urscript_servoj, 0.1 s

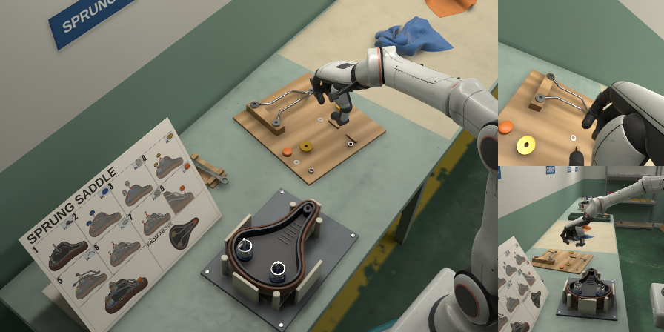R joints 23 10 106 0 31 -18, 648 -209 105, 3 1 -100, 95 -31 2, 26, tips 24 34 155, 24 100 157, 9 62 105, -14 57 94, -30 56 85. Torso joints 371. Base. Camera 9 748 1256, 44 -45 -77, -72 -70 -1
servoj([0.4005, 0.1694, 1.8452, 0.0071, 0.5372, -0.3218])
rq_move(207)
set_thumb([0.024, 0.034, 0.155])
set_index([0.024, 0.100, 0.157])
set_middle([0.009, 0.062, 0.105])
set_ring([-0.014, 0.057, 0.094])
set_little([-0.030, 0.056, 0.085])
set_torso([0.371])
set_base([0.000, 0.000, 0.0000])

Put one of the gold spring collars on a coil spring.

servoj([0.4455, 0.2573, 1.7575, -0.1081, 0.5161, -0.1641])
set_thumb([0.024, 0.033, 0.155])
set_little([-0.030, 0.056, 0.084])
